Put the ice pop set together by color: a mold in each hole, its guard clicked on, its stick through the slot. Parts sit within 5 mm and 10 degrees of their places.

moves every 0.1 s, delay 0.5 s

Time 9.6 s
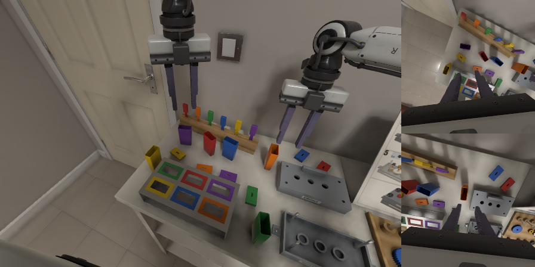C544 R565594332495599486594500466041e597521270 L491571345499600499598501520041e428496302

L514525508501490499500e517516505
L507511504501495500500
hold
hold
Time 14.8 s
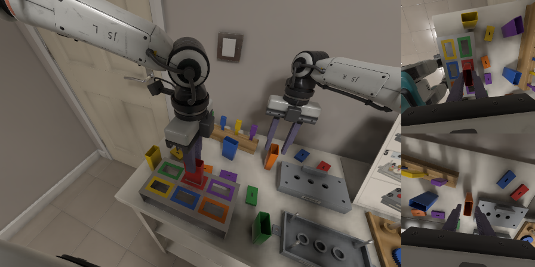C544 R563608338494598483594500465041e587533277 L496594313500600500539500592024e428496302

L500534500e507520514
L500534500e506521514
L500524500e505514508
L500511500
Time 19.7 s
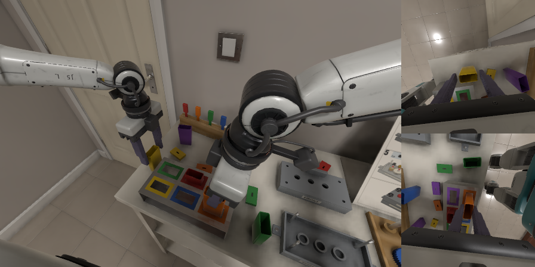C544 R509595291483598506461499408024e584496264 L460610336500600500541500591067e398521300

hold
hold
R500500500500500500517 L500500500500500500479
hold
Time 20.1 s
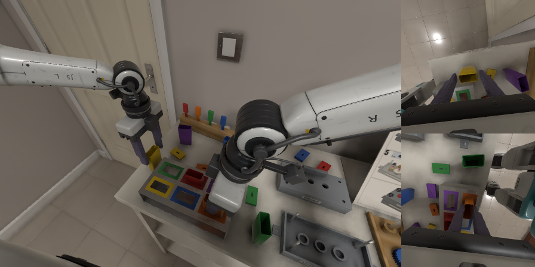C544 R509606291483598506461499408024e582501268 L460610335500600500541500591067e397521300

hold
hold
R500498500 L500498500500501500500
R500487500 L500490500500507500500
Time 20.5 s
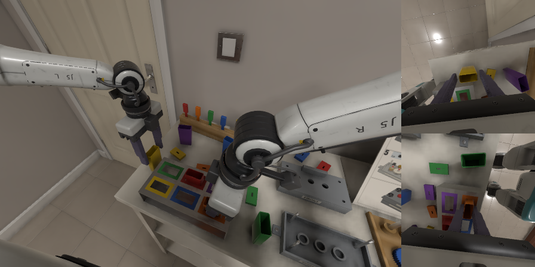C544 R509609292483598506461499408024e581502269 L460610336500600500541500591067e397521300

R501476504 L500480500500515500500
R508477524502503501500e511496493 L501468498500525500500
R514486546502507503500e514506498 L502458497500532500500
R518495558502508505500e513515503 L503455494499534501500
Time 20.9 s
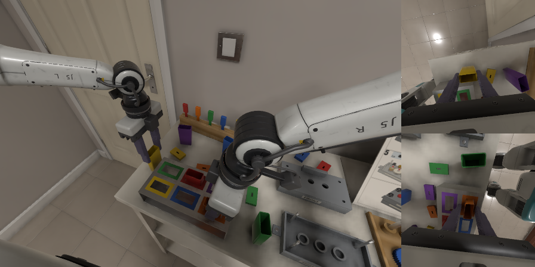C544 R509609291483598506461499408041e581502269 L460610335500600500541500591050e397521300

R519500560503508505500e511520507 L504457489499534501500
R518502560503508504500e507522509 L508462480500534500500
R518503561504508504500e502523510 L511471472500535500500
R518504561504508504500e498523511 L513489466499535500500
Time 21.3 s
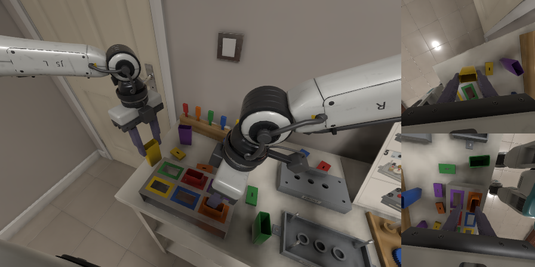C544 R510601296483598508460500409041e584500267 L461602335500600501560499580050e396519299

R518503558504507504500 L514506462499534500500
R514503545503506503500 L514519463499534500500e503502503
R508503530502504502500 L512525467499533500500e505504505
R503501515 L509522475499526500500e505505506
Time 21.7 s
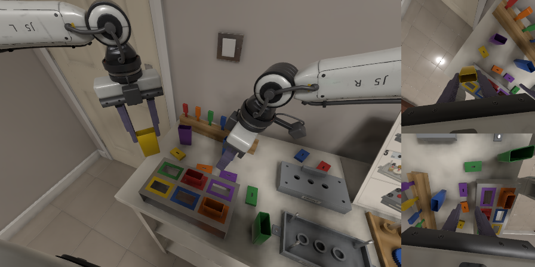C544 R519600325477596514448500415041e589508269 L463582329500600501594499534050e395514296

R501500505 L506516485500517499500e503504504
L503508493500508499500e501502502
Le501501501
hold
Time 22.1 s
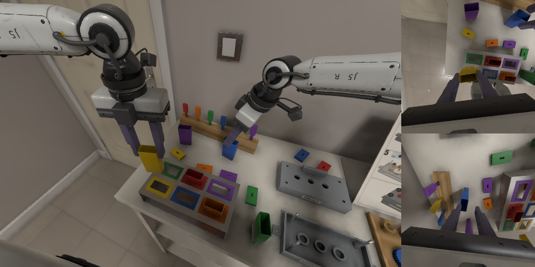C544 R526602346473594519440499420041e587518274 L469585313500600500598500482050e396513296

hold
R501508500500501500500 L500508500
R502515499500502500500 L500515500
R502518499 L500512501
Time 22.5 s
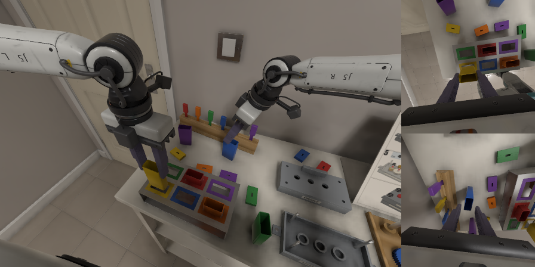C544 R526602349473594521439500421041e586520275 L471591307500600500592500461050e397515298

R501514499
R500508500
hold
R500500500
hold
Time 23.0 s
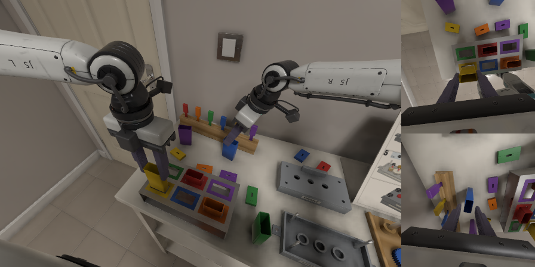C544 R527605348473594521438500422041e586521275 L472594307500600500592500461050e398516298

L500503500
L500519500
L500534500
L500533500
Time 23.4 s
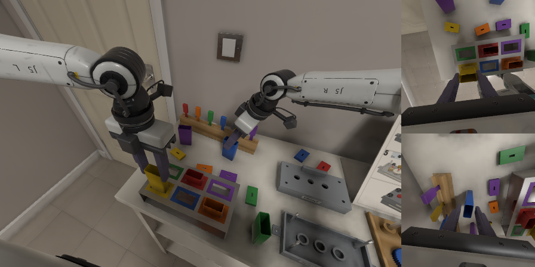C544 R527609348473594521438500422041e587523276 L471595307500600500592500461050e398516299

L500523500
L501512500
hold
L500501500
hold
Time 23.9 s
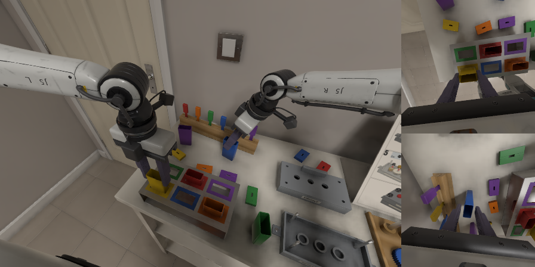C544 R527609348473594521438500422041e587523276 L471601307500600499592500461050e398520300

L500500500500500500500
hold
hold
hold
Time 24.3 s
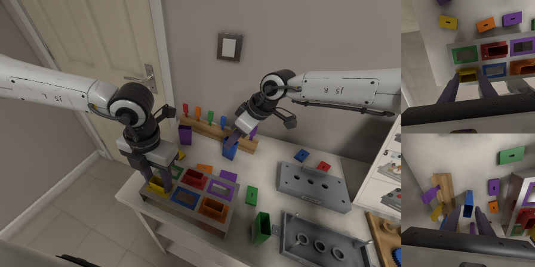C544 R527609348473594521438500422041e587523276 L472609307500600500592500461050e399522302

R500500500500500500480 L500500500500500500517
hold
hold
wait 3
L500499500
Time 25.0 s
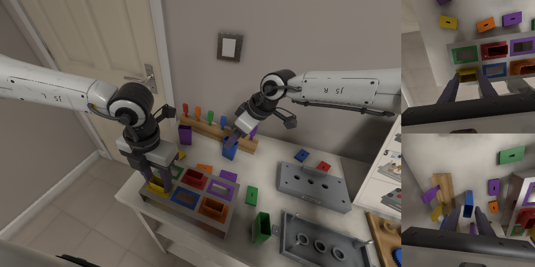C544 R527609348473594521438500422041e587523276 L472609307500600500592500461050e399522302

L500489500
R500499500 L500477502
R500490500 L505477520498498501500
R499478499 L511485544496495501500
R492466490500498500500 L515494557495493501500e528498516
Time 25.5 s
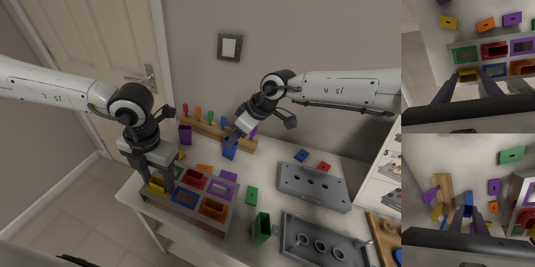C544 R527609348473594521438500422024e587523276 L472609307500600500592500461067e399522302

R482459477500495500500 L515500560495493502500e534500518
R473459465500494500500 L515502561496493502500e539504519
R468466458500493500500 L515503561496493501500e543509519
R469475459499493500500 L514504556496493501500e545511517
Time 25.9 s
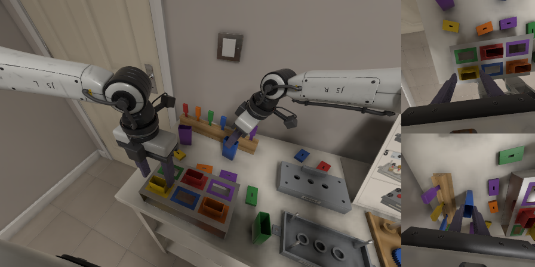C544 R527608348473594521438500422024e587522276 L472602311499600499593500462067e400520302

R472482462499494500500 L512504550497494501500
R471486463499495501500 L511504545498495501500
R467488458499494501500 L509504537499496501500
R463493453499493500500 L507504527500497501500
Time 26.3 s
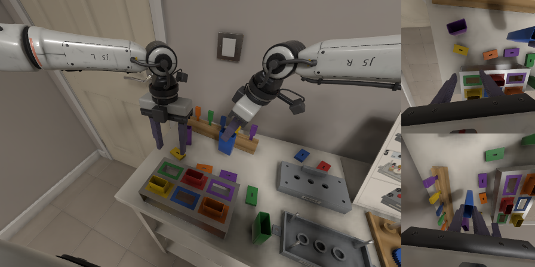C544 R520591339472594521442501419024e588511271 L479601336498600490596500472067e414520309

R463506453500493500500e480484498 L503502515
R467518458500494500500
R480523473499495500500
R491521489499497501500
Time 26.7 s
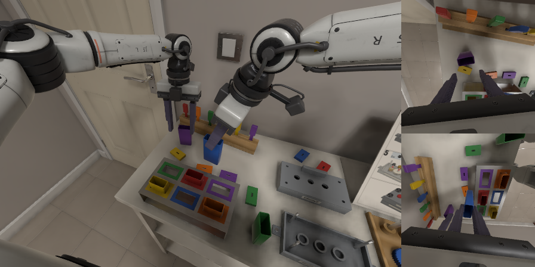C544 R507583322471594518449501414024e586502267 L484602358498599483598499481067e434526315

R498513498
hold
L500500500
hold
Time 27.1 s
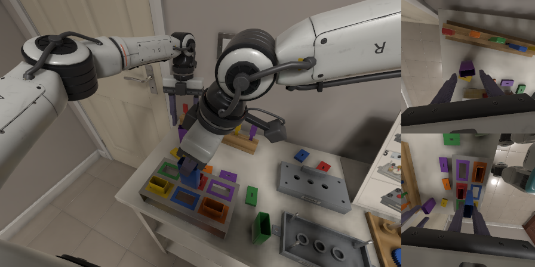C544 R492585303470594515458501409024e578496266 L486603365497598483599500484067e444530316

R500502500 L500502500499500500500
R501509500 L499508499
R501514500 L498515499
R500510500 L498516500
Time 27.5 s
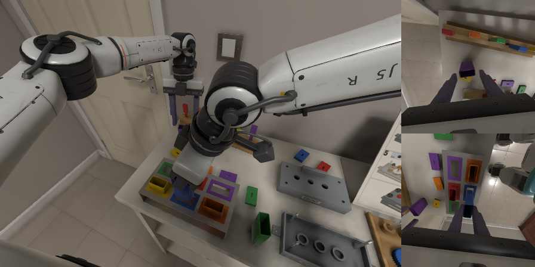C544 R490591299468594513460500408024e576498268 L486603365497599483599500484067e443530316

L499513500
L500507500
hold
hold
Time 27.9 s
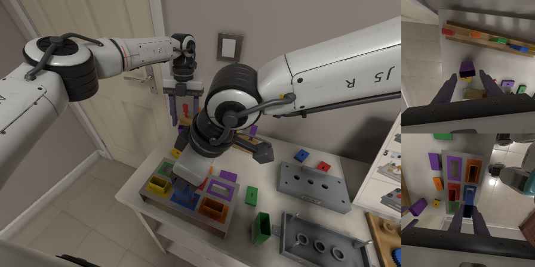C544 R490592300468594513460500408024e576498269 L486604365497598482599500484067e444531317

R500519500 L500500500
R500536500
R500535500
R501523500
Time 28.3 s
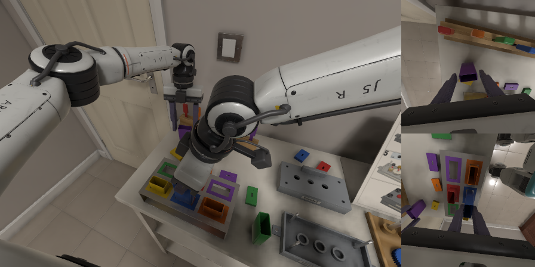C544 R490595299468594513460500408024e576499269 L485610365497598482599500484067e443533317

R501512500
hold
hold
hold
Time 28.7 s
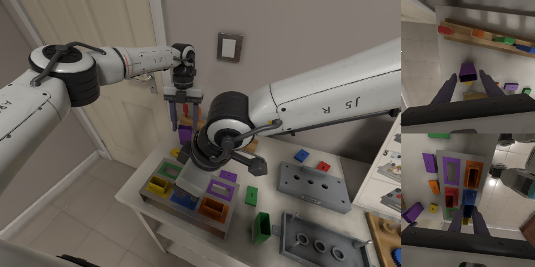C544 R490603299468594513461500408024e573502272 L485610365497598482599500484067e443533317

R500500500
hold
hold
hold
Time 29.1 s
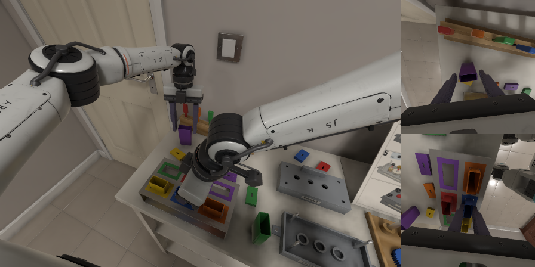C544 R490609299468594513460500408024e572504273 L485610365497598482599500484067e443533317

R500500500500500500522 L500500500500500500479
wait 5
R500495500
R500483500
R509475504501497498500
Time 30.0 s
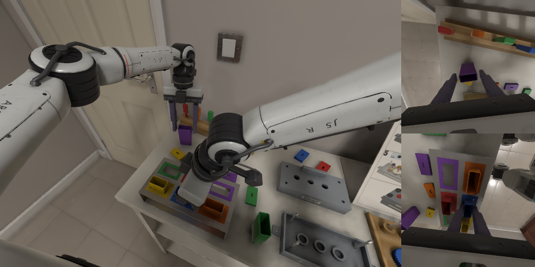C544 R490609299468594513460500408036e572504273 L485610365497598482599500484067e443533317

R530478514501490495500
R549485522501485493500
R559494525500484492500
R560500526501483491500
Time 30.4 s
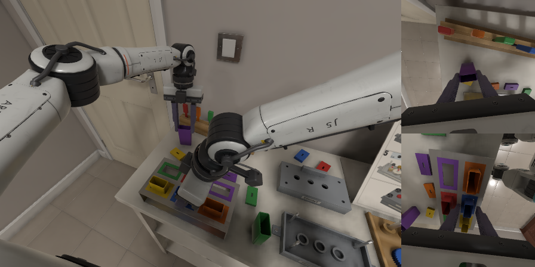C544 R490609299468594513460500408046e572504273 L485610365497598482599500484050e443533317

R560503527502483491500
R560505527502483491500e519510494 L500494499
R560506527501483491500 L502478496500501500500
R560506527501483491500 L505462490500503500500
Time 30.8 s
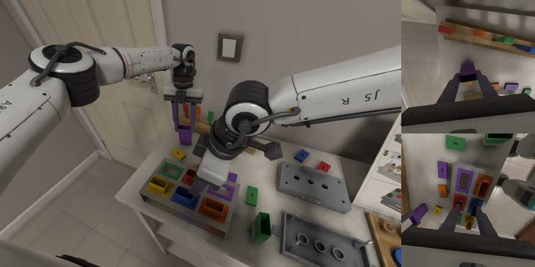C544 R502599305473596511472503404046e583504270 L485610365497598482599500484050e443533317

R560507527502483491500 L511454478500505500500
R560507527502483490500 L517454466500505500500
R560508527502483490500 L521461456499505501500
R559509528502483491500e503509501 L524470450499505500500
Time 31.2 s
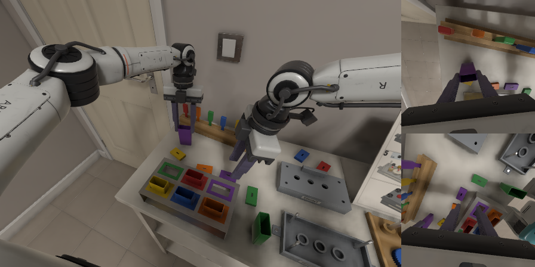C544 R528600316482598507498507400046e595511267 L485609365497598482599500484050e443533317

R559510527502484491500 L527480445499505500500e497480494
R559510528502483491500 L528487443499505500500e502484495
R559513528502483491500 L528494442498505500500e508488496
R554515526502484491500 L528502443498505500500
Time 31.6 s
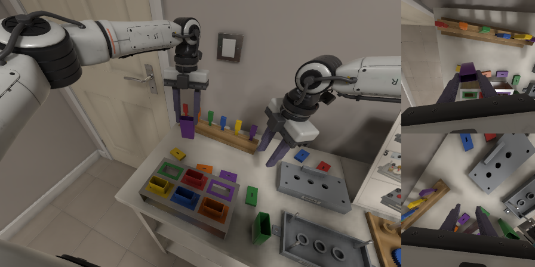C544 R551602327492599506521507402046e601516265 L489593358496599484598500479050e438522315

R542515520502487493500 L528510443499505500500
R527519514502491495500 L525517449499504500500
R512529508 L518524464499503499500
R502531503 L510524480499503499500
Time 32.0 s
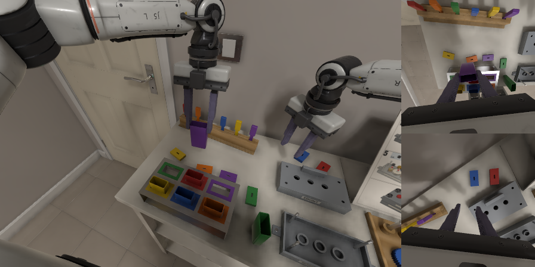C544 R580607340504600508548505412046e602522267 L501581334494599484596501470050e437513312

R498518501500500499500 L504514493
hold
R500499500
hold
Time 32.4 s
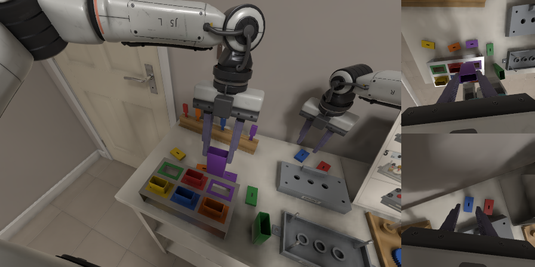C544 R598614349512599511564501423046e601529269 L512584310493598484593501464050e443511312

L500503500
L499510500
L499514500e501503501
L500509500
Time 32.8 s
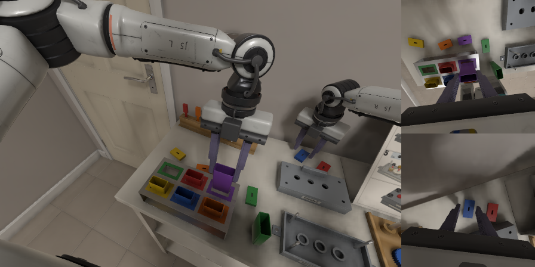C544 R599622349513598511565500424046e600534270 L515591305493598484592500461050e446514312

hold
hold
L500519500
L500536500
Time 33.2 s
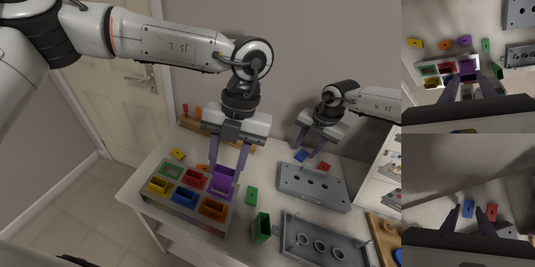C544 R599622349513598511565500424046e600534270 L515593305493598484592500461050e446515313

L500535500
L500523500
L500512500
hold
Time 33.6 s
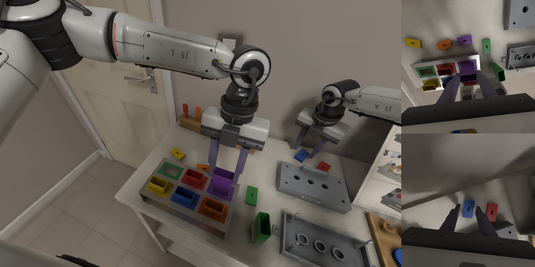C544 R599622349513598511565500424046e600534270 L515595305493598484592500461050e446515313

hold
hold
L500501500500500500510
L500501500500500500509
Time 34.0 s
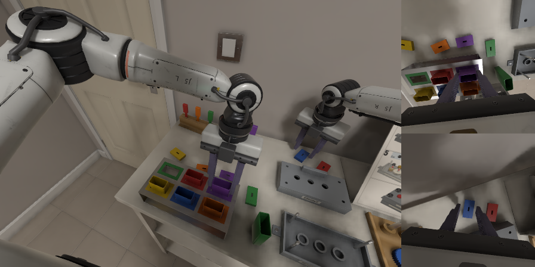C544 R599622349513598511565500424046e600534270 L515608305493598484592500461050e447522315

hold
hold
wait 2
L500492500
L500479500
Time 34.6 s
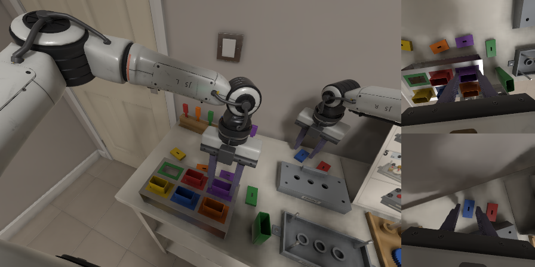C544 R599622349513598511565500424046e600534270 L515609305493598483592500461050e448522315

L510476491502497499500e505482495
L527483474506493498500
L539494460508491498500
L544503455509490498500
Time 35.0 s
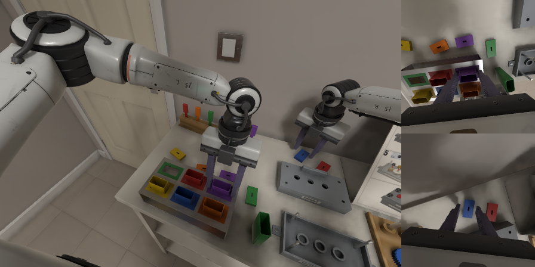C544 R599622349513598511565500424046e600534270 L515609304493598483592500461059e448522315

L539506461508491497500
L529506471506493497500e534491484
L517504482503496498500
L507502493
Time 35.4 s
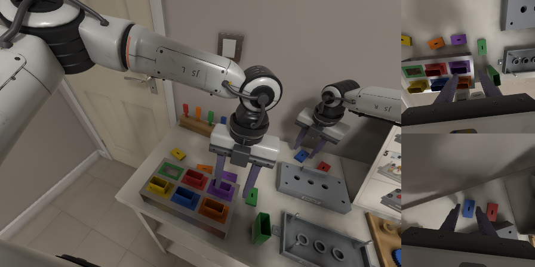C544 R599622349514598511565500424046e600534270 L523601297495599489595501467059e451516313

L502500499
hold
hold
L500514500
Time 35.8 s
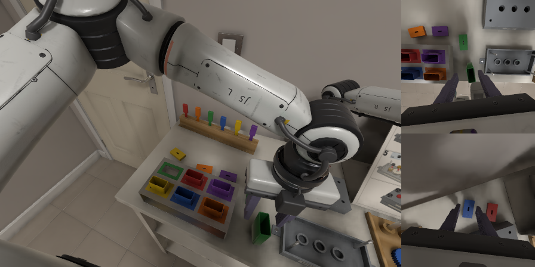C544 R599622349513598511565500424046e600534270 L537603282499600500598501479059e470511306

L500525500
L500519500
hold
hold
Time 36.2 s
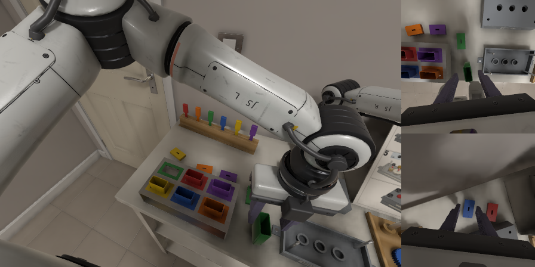C544 R599622349513598511565500424046e600534270 L539603281500600500598500479059e472511305

hold
L500500500501499500461
hold
L500500500500500500500
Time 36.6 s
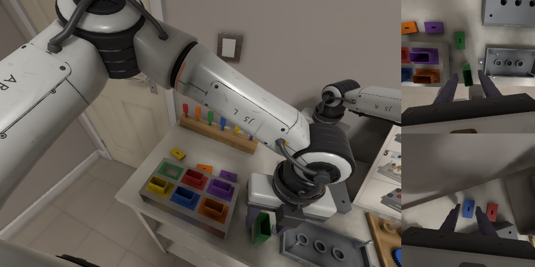C544 R599622349513598511565500424046e600534270 L538610281500600499598500479059e473515306

hold
hold
hold
L499498500500499500500
